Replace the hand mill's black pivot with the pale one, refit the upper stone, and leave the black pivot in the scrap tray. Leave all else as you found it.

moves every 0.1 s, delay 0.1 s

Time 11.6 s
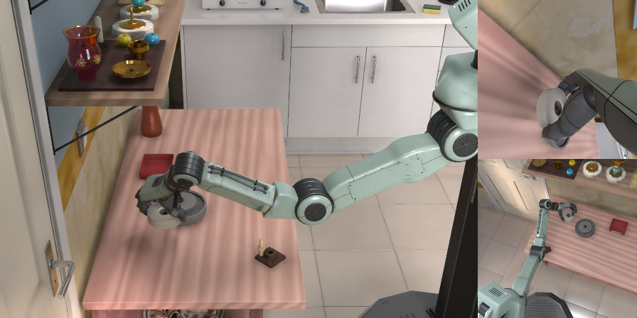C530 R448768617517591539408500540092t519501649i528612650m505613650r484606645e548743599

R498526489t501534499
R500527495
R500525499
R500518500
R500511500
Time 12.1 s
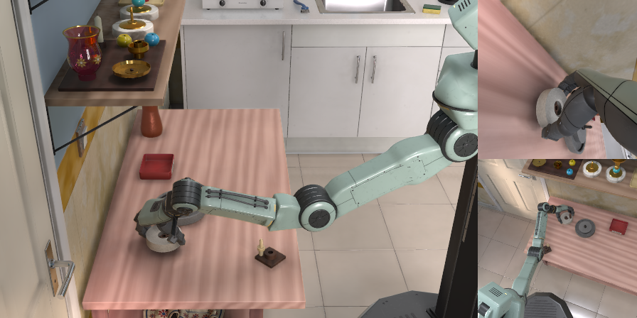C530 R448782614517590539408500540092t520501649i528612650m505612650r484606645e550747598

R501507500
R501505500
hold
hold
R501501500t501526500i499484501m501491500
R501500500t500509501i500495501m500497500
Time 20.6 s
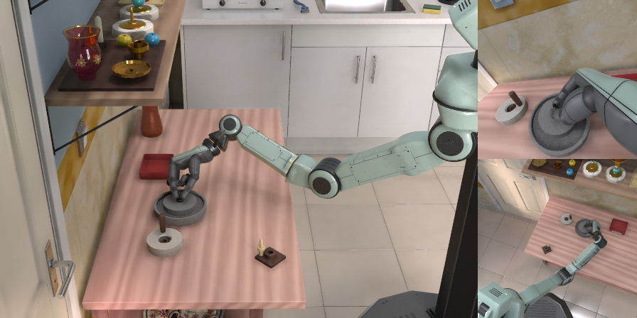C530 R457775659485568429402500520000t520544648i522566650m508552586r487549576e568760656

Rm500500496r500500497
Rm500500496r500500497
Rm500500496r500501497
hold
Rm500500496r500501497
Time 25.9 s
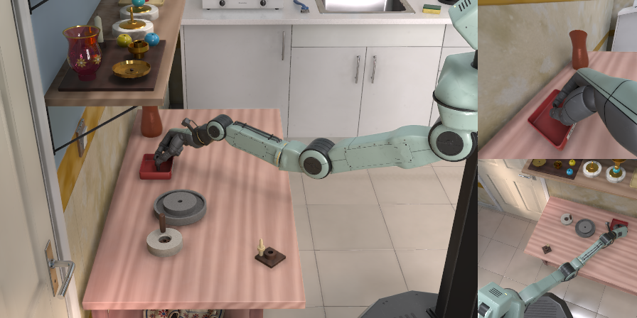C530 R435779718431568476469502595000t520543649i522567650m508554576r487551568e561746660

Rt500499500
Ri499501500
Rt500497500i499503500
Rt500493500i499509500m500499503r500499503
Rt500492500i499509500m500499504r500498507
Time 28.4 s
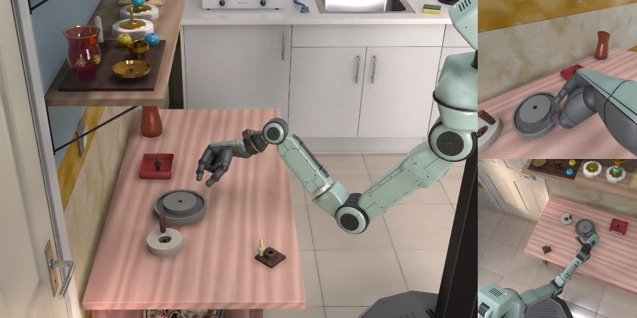C530 R480769666450571451429499571010t520535649i521577650m508553590r487548580e590785642

R531499461501488499500
R531499460501488499500
R530499460500488498500
R530500460500488498500
R531500460500489499500
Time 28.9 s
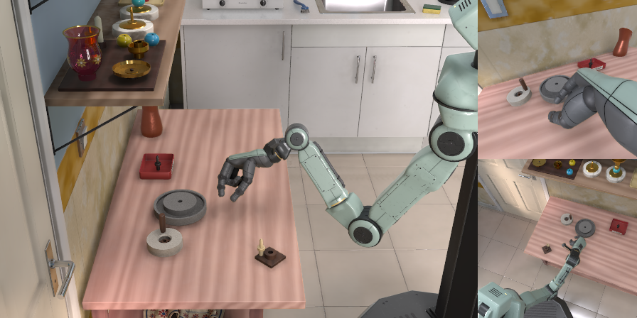C530 R497768644462573443416499555010t520535649i521577650m508553590r487548580e599792635

R531499460500489499500
R530499460500488499500
R529500462500488499500
R527500464500490499500
R523499470500491499500
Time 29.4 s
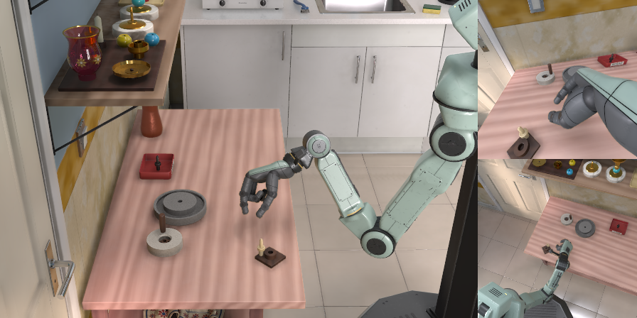C530 R514768622474574438407499538010t520535649i521577650m508553590r487548580e606796628

R517500477500493499500
R511500486500495499500
R505500493
R502500497
R501500498500499500500
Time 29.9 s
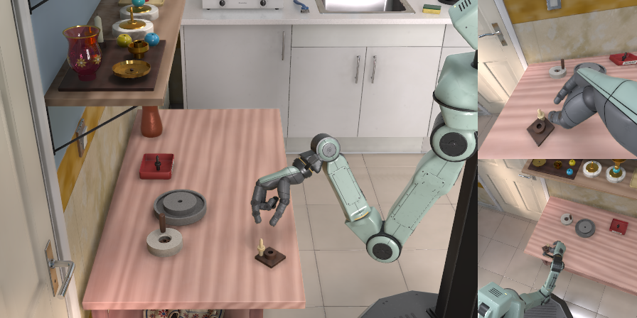C530 R520767615479575437405500531010t520535649i521577650m508553590r487548580e609797626

R501500498
hold
hold
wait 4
R498504494
R496508487
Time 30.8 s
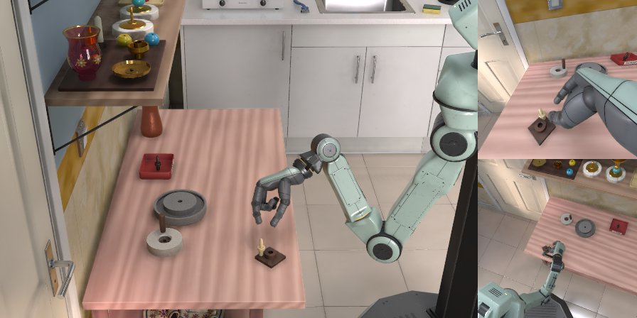C530 R520768614479575437405500530010t520535649i521577650m508553590r487548580e609797626

R494512481
R493515480499500500500
R494514483
R496511488t500502500i500498500
R498509492t500505500i500494500
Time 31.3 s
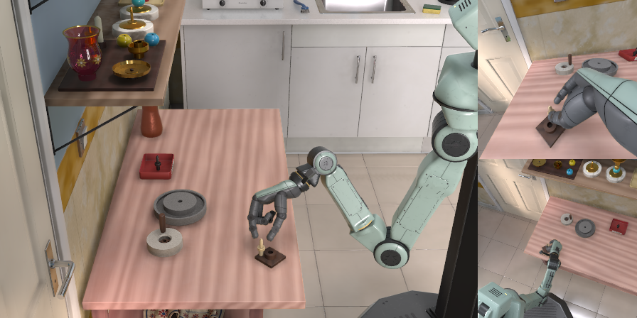C530 R517774605480574436405500530010t520535649i521577650m508553590r487548580e614799621

R499507495
R499504498t500505500i501494500
Rt500505500i501494500
R500500500i501494500
Rt499505500i500494500
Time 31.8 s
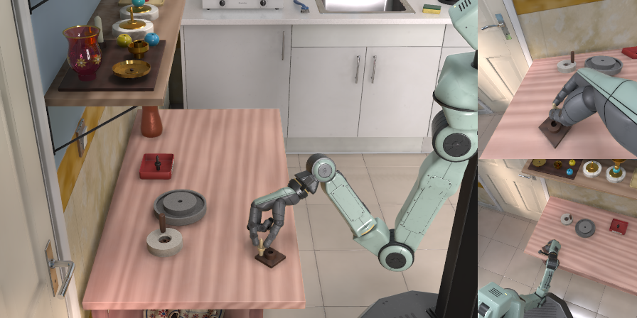C530 R516777603480574436405500530000t520542649i522569651m508553590r487548580e615800620

Rt500503499i501496499
Rt501509497i502491496m500500497r500501497
Rt502515494i503485493m500499496r500500496
hold
Rt502516495i502485495m500500496r500500497
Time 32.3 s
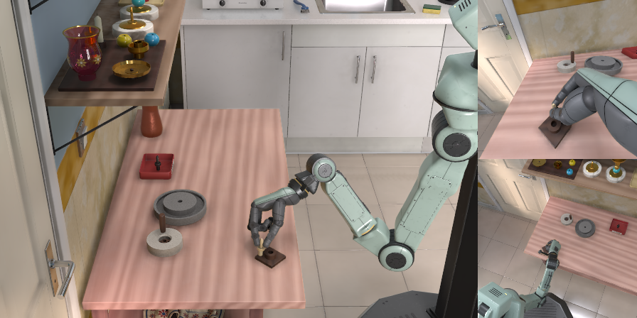C530 R516777603480574436405500530000t520544648i523566650m508552586r487549577e615800620

Rt502515495m500500496r500500497
Rm500500496r500500497
Ri502484494m500500496r500501497
R500499500m500500496r500501497
R500494500
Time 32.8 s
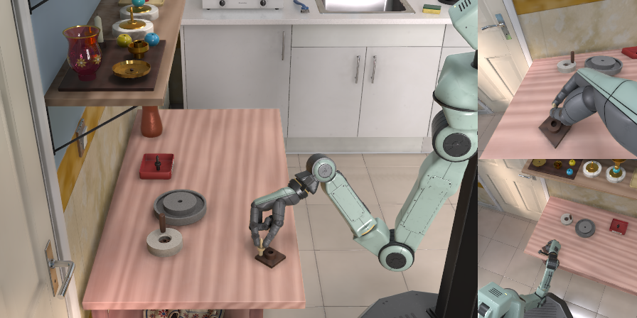C530 R516777603480574436405500530000t519544648i522567651m508552581r487549572e615800620

R500487500m500501497r500501497
R499481501
R496477503
R486480513m500501498r500501498
R475485524500498499500
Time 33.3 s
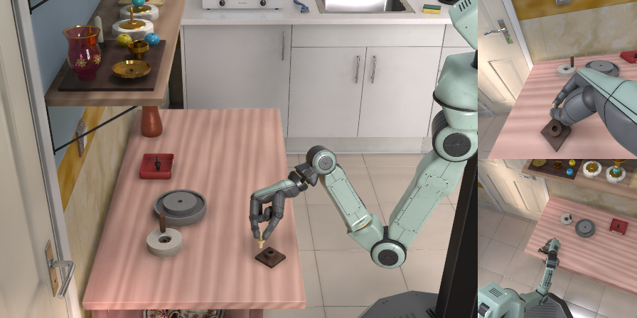C530 R515768604480574436405500530000t519544648i522566650m508553577r487550569e605796623

R467491531
R464496534500498500500
R464498535500498500500
R464498535500499500500
R463498535500499500500
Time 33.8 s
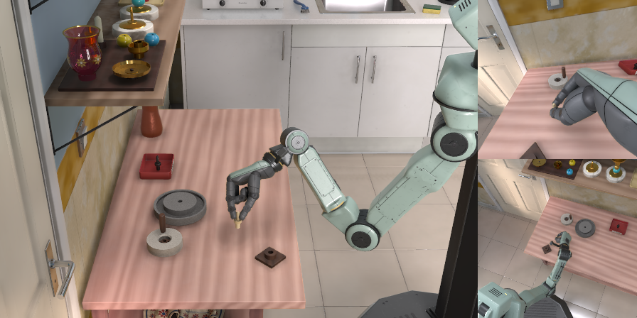C530 R496765622484574435403502526000t519544648i522566650m508554576r487551567e589787635

R463498534
R464498534500500500500
R464498534500499500500
R464498535
R464498534501499500500
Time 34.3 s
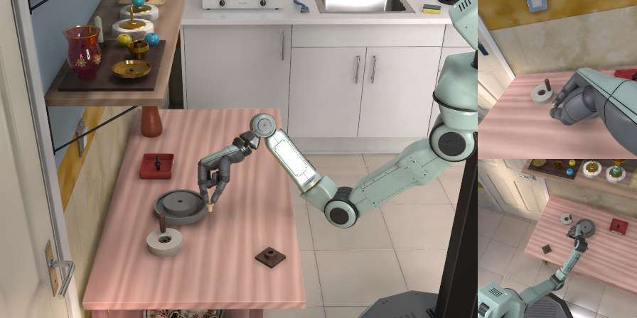C530 R476763641487574434403503523000t519544648i522566650m508554576r487551567e575773646

R465498532
R467499530501500501500
R473503526501500501500
R479507520
R487510511t504515495r500501500
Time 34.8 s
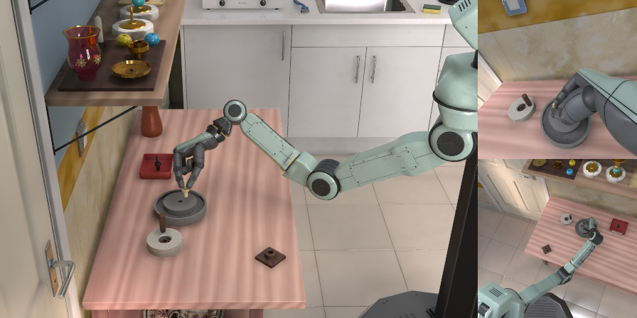C530 R459763657489574434402503520000t519544648i522566650m508554576r487551567e565756655

R494511504
hold
R500503499500500500500
hold
R500500500
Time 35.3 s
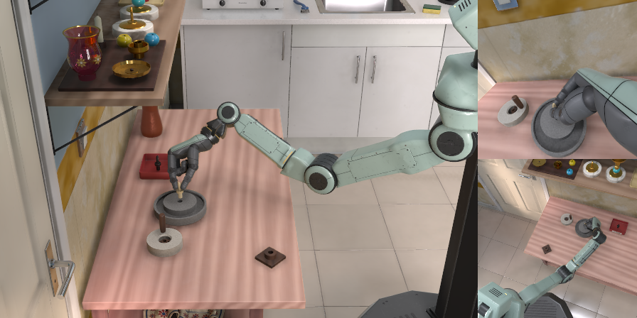C530 R457767659489574434402503520000t520544648i522566650m508554576r487552567e565756656

hold
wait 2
R500504500500500502500
R500509500500500503500
R500510500500500502500
R500508500
